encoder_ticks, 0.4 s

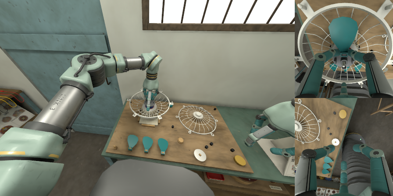R joints 136 70 -108 133 -104 122 33, 306 -324 288, 0 0 -100, -98 21 0, 54, tips 0 -35 146, 31 18 146, -31 18 147. L joints 103 10 -107 65 -105 104 -39, 586 57 185, -3 4 -100, 51 -86 -5, 81, tips 0 19 148, 16 -8 147, -95 -55 130. Torso joints 349. Base. Camera 110 9 594, 76 10 -64, 13 -99 0
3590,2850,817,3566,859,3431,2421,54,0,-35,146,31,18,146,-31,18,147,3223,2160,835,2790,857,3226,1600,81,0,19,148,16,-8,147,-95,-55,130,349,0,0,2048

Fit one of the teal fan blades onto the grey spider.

3591,2850,817,3567,859,3432,2420,55,0,-35,146,31,18,146,-31,18,147,3222,2160,834,2790,856,3226,1600,66,0,19,143,15,-8,144,-95,-55,130,349,0,0,2048
